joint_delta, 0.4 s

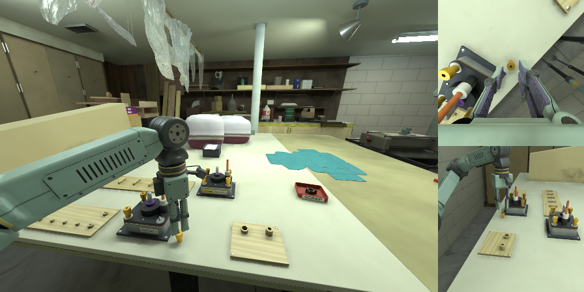R joints -58 118 60 110 52 104 19, 585 -52 70, 0 0 -100, -99 -10 0, 29. Torso joints 600. Base. Camera 243 -35 377, 89 -36 -28, -37 -93 0

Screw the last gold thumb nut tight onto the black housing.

R500492510515509488496500 B500500500
